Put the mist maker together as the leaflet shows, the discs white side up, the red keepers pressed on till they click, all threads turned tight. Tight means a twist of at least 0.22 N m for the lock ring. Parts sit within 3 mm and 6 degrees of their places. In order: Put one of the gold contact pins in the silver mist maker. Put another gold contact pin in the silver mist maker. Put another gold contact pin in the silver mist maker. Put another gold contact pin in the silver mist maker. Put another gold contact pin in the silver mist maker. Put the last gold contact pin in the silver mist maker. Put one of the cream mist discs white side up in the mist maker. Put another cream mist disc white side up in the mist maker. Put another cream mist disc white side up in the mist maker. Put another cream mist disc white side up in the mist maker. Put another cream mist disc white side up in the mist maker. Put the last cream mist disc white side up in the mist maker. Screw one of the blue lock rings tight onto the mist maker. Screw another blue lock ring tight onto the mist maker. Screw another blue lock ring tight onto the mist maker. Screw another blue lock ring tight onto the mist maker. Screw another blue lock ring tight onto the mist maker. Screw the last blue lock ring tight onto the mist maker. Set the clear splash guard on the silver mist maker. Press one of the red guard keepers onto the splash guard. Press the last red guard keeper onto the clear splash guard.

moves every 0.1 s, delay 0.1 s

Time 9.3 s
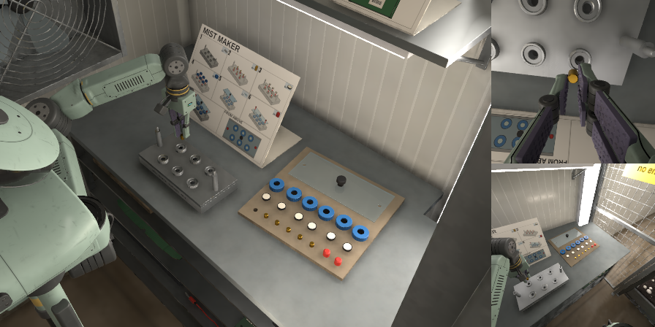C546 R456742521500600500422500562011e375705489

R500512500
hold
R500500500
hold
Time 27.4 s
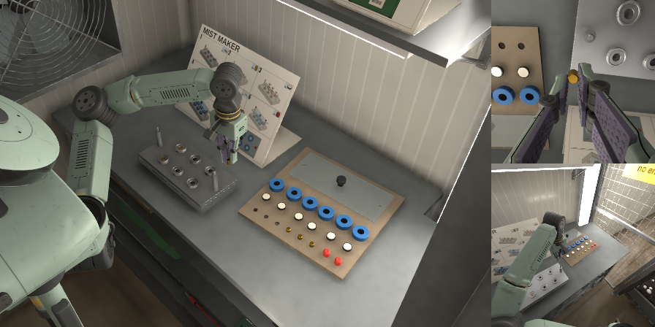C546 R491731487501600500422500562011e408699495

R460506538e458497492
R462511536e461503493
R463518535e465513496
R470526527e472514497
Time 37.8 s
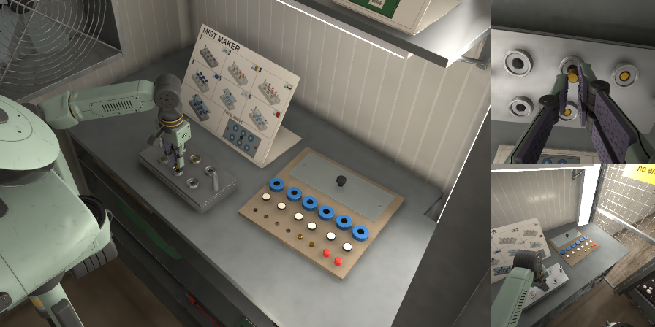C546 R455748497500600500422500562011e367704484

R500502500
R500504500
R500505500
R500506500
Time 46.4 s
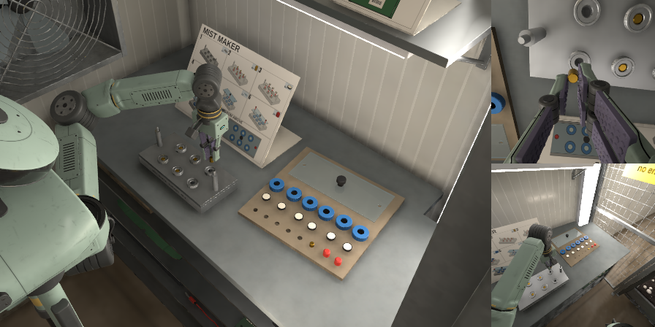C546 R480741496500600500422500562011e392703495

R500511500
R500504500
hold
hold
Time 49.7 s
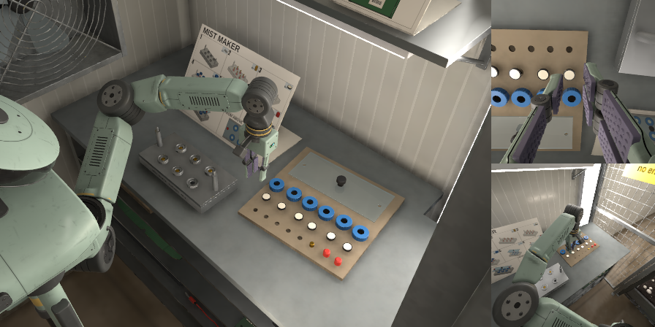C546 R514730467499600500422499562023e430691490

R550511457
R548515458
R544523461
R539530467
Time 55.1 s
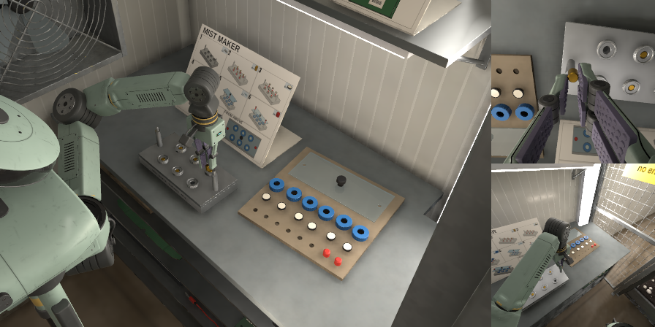C546 R477730479501600500422501562011e392699493

R480541512e470507492
R490536506e484507496
R497525502e493508500
R500513501
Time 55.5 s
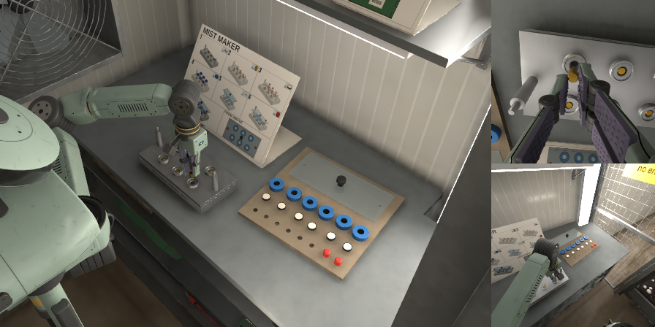C546 R467744485500600500422500562011e379703490

hold
hold
hold
R500500500
R500502500
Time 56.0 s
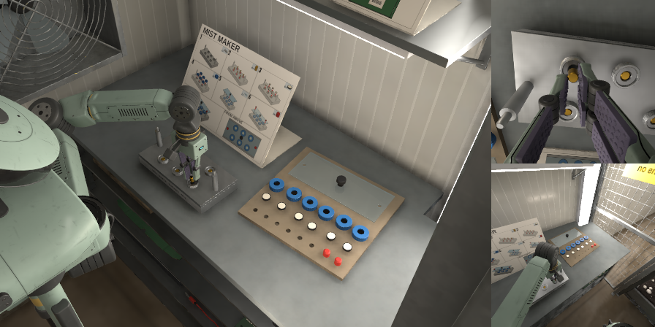C546 R467748485500600500422500562011e378704490

R500504500
R500505500
R500506500
R500506500
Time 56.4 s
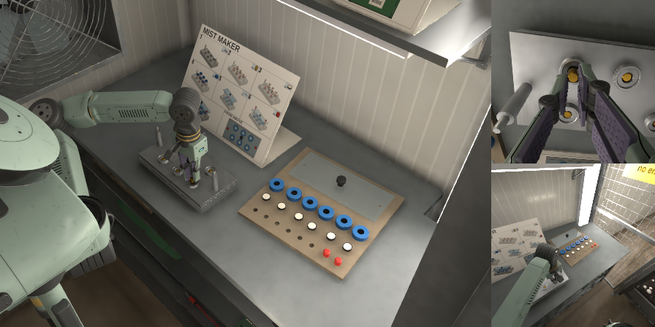C546 R467749485500600500422500562011e378705490

R500505500
R500503500
hold
hold
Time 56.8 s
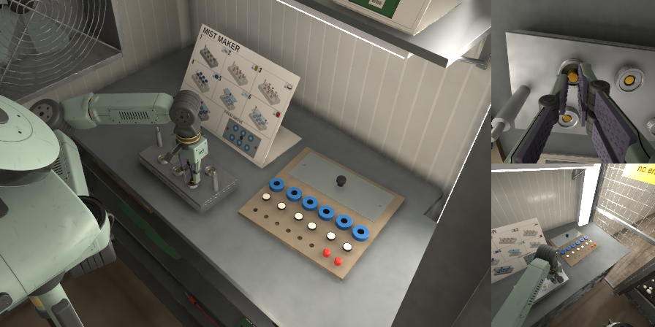C546 R467751485500600500422500562011e378706491

R500500500500500500510
R500500500500500500509
hold
hold
hold
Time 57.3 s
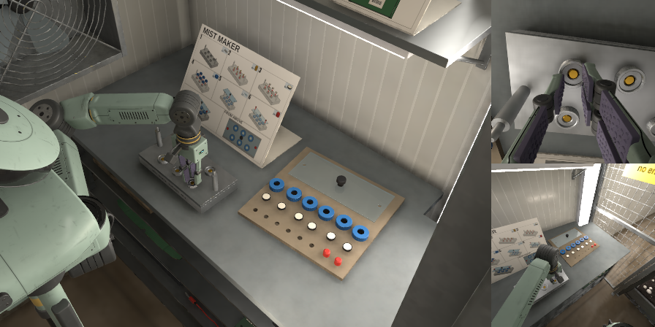C546 R467751485500600500422500562020e378706491

R500494500
R500485500
R503472500
R506460499500500501515
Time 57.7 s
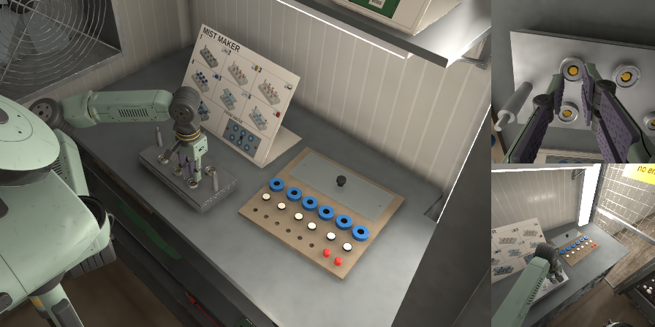C546 R467747485500600500422500562020e378705490

R515457497
R524461495
R535474493e536478501
R544488492e543482502
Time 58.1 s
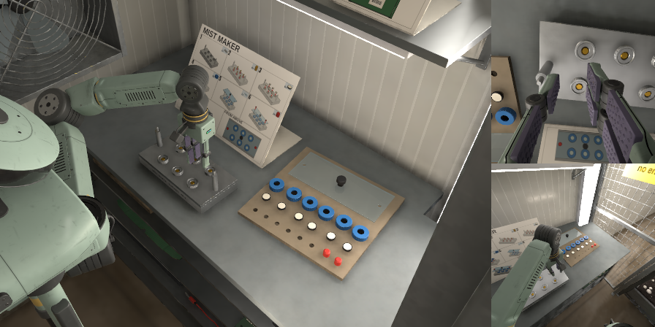C546 R474731484500600500422500562035e386696490

R552499490e549488504
R557505489e553493503
R555510490
R554516490500500499500
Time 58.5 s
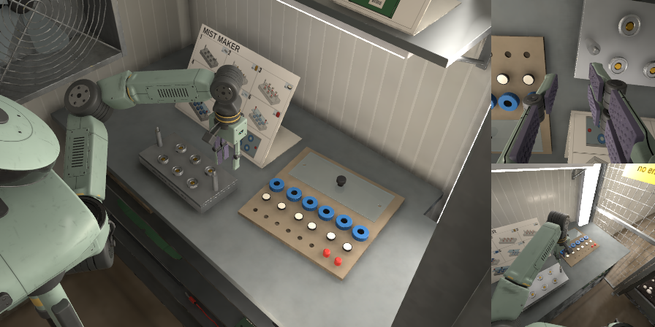C546 R495730480499600500422499562035e406690491

R548522491
R541528492
R531534494
R521539496
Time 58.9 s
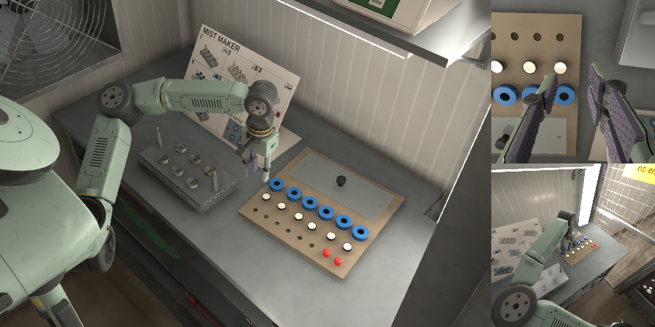C546 R514740476499600500422499562035e425693492

R511536499
R505530500
R501518500
hold
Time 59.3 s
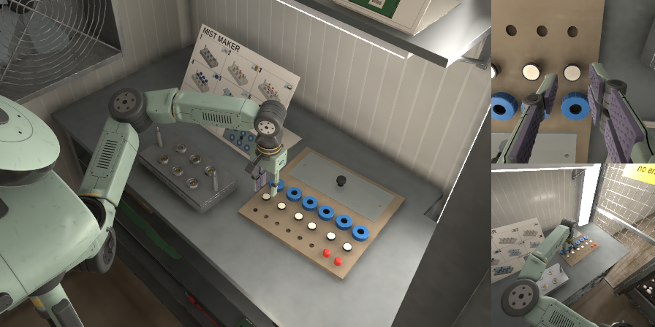C546 R518753476499600500422500562035e430699493

hold
hold
R500500500
R500504500
R501509500
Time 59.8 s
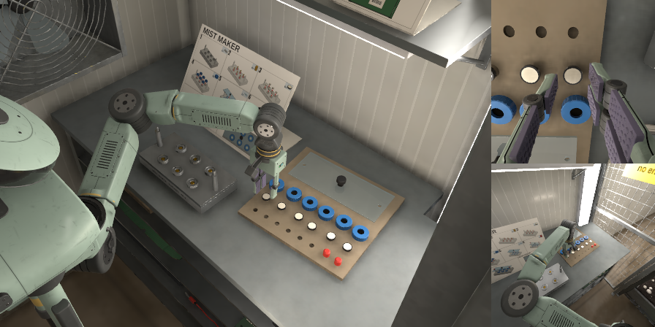C546 R518754476500600500422500562035e430700494

R501510500
R500509500
R500507500
R500505500
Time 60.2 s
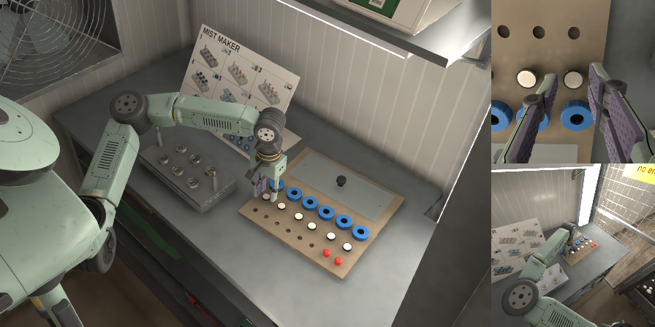C546 R518758476500600500422500562035e430702494

R500503500
hold
hold
R500500500500500500483
hold
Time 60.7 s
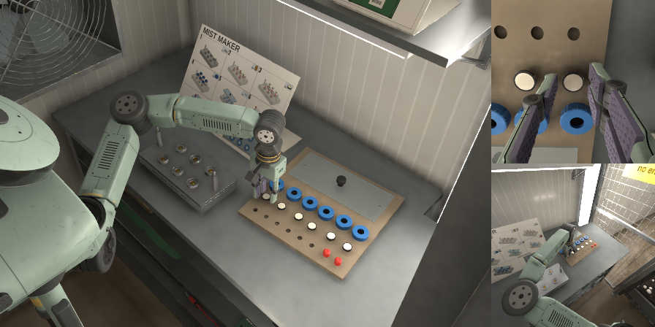C546 R518759476500600500422500562035e430702495

hold
hold
hold
hold
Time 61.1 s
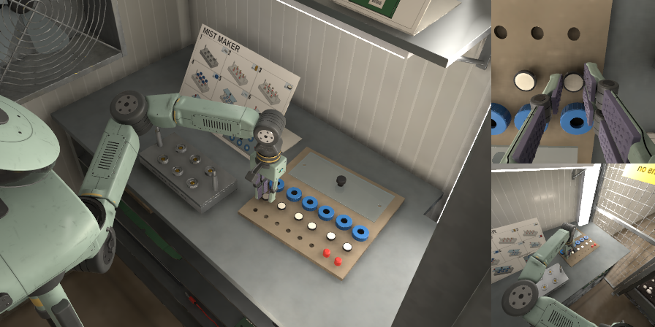C546 R518759476500600500422500562023e430702495

R500500500500500500493
R500500500500500500504
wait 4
R500492501
R498482502e497490497
R492473505e491484496
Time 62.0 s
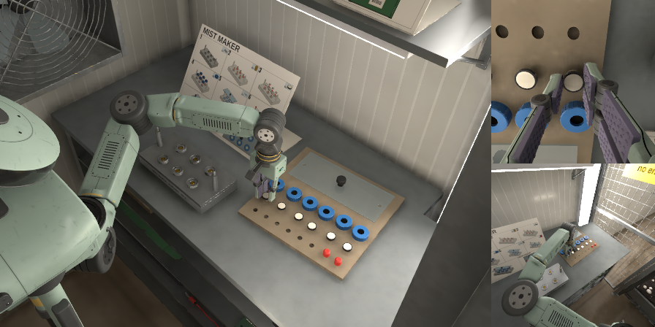C546 R518757476500600500422500562023e430702495

R486469509
R476469516
R468474523
R460481528
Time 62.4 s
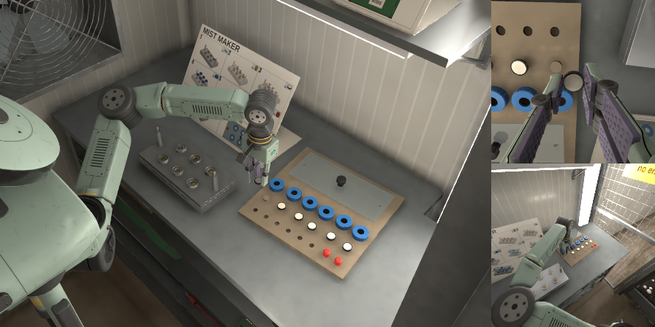C546 R511745481500600500422500562023e424696493

R457486530
R455491531
R455495531
R455498532
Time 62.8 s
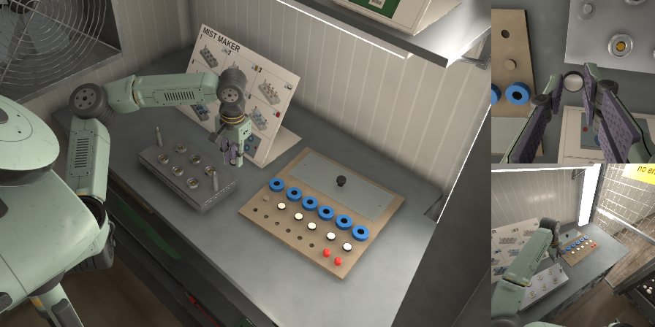C546 R493740493500600500422501562023e407696494

R454499532
R455500531e461505493
R453501532
R455502532
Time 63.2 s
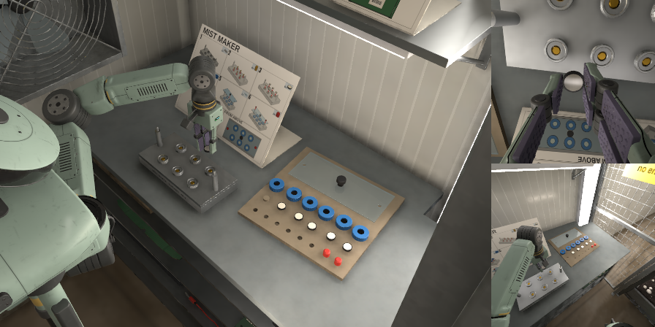C546 R474739506500600500422500562023e389699492

R455505532
R461513527
R469520521
R482522513
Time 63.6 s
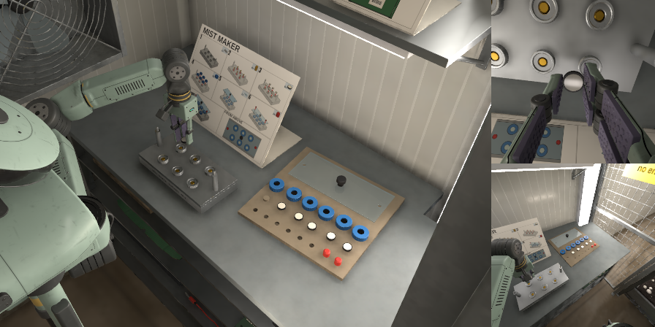C546 R457743518500600500422500562023e376704489

R493519505
R498512501
hold
hold
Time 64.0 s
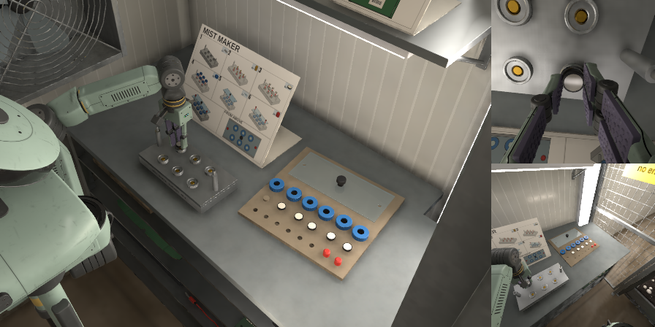C546 R454749520500600500422500562023e371708489

hold
R501501500
R501502500
R501504500
R500505500
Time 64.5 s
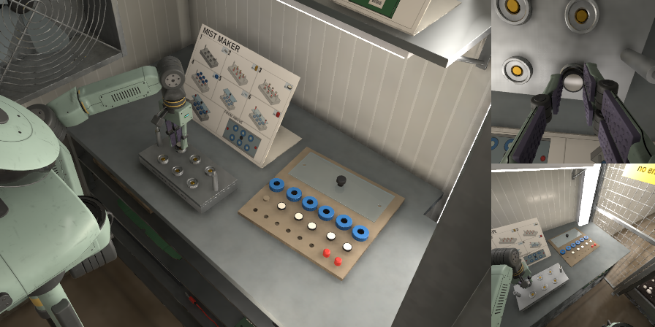C546 R454750520500600500422500562023e371709489

R500505500
hold
hold
hold
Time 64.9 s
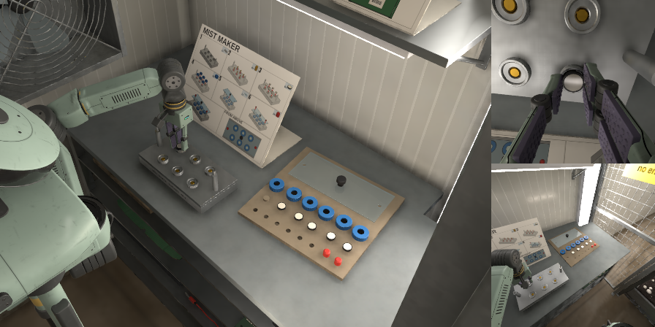C546 R454751520500600500422500562023e371709489

R500500500500500500511
hold
hold
hold
hold
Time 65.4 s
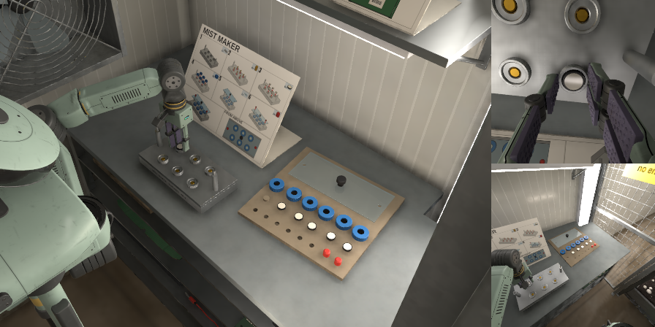C546 R454751520500600500422500562034e371709489

hold
R500495500
R501487499
R507479495
R516473489
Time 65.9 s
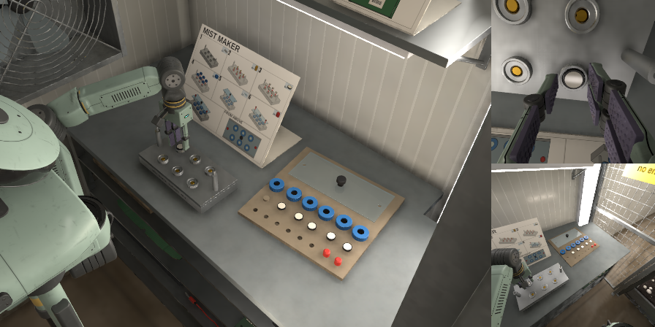C546 R454749520500600500422500562034e372708489

R528473480
R541479471e531479505
R551486464
R554494462
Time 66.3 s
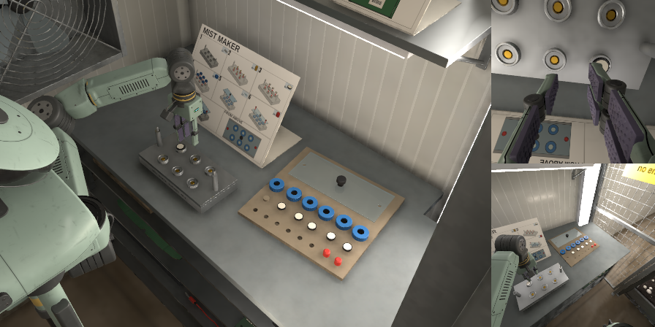C546 R465739512500600500422500562034e380701490

R554498461
R554500462
R554500462
R554500462e551489499
